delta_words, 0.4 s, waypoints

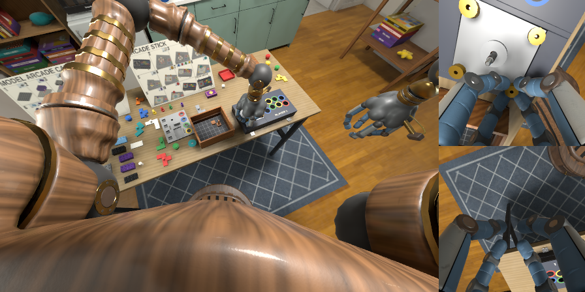R 553 522 306, 0 100 0, -77 0 63, 30, tips 0 -25 178, 25 0 179, 0 25 179, -24 0 178. L 144 650 442, 2 100 4, 100 -2 -1, 16, tips 0 18 178, 18 1 178, 0 -18 177, -17 1 178. Base. Camera 1521, -1 91 41, 100 1 0

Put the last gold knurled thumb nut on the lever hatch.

R right 0 tipaway 0 close 1t500500500i500500500m500500500r500500500 L up 1 ccw 2 close 1t500501500i501500500m500499500r499500500 B500500500
